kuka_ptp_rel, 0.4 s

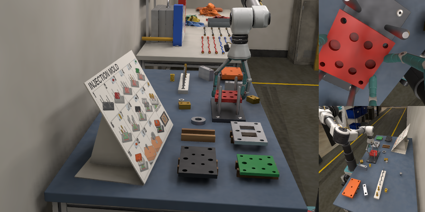R joints 74 43 -104 127 67 -78 -89, 411 -104 70, -3 0 -100, -100 5 3, 85, tips 0 -90 197, 20 17 198, -25 17 198. Torso joints 475. Base. Camera 672 1365 532, 2 -94 -33, -100 -3 1

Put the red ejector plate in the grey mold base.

PTP_REL {A1 -0.82, A2 -0.09, A3 -0.46, A4 -0.68, A5 -1.01, A6 0.62, A7 -0.21}
GRIP(69.2)
